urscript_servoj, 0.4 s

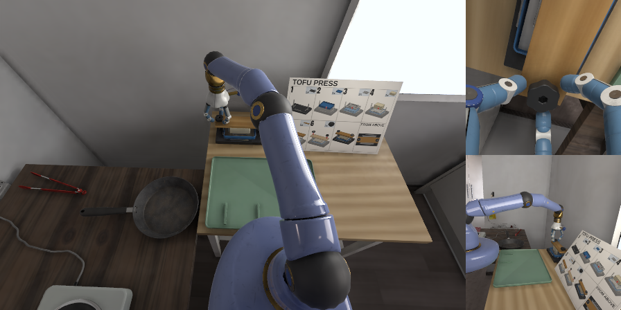R joints -10 69 33 43 -32 75 -136, 656 231 107, -1 0 -100, -98 20 1, 42, tips 0 -29 147, 25 14 147, -25 14 146. Torso joints 580. Base. Camera 12 153 773, 56 2 -83, 3 -100 0
servoj([-0.1740, 1.2021, 0.5811, 0.7424, -0.5591, 1.3135, -2.3721])
rq_move(180)
set_thumb([0.000, -0.029, 0.147])
set_index([0.025, 0.014, 0.147])
set_middle([-0.025, 0.014, 0.146])
set_torso([0.580])
set_base([0.000, 0.000, 0.0000])

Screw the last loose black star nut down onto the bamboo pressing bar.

servoj([-0.1547, 1.2169, 0.6469, 0.7390, -0.6210, 1.3271, -2.8668])
rq_move(181)
set_thumb([0.000, -0.028, 0.147])
set_base([0.000, 0.000, -0.0003])
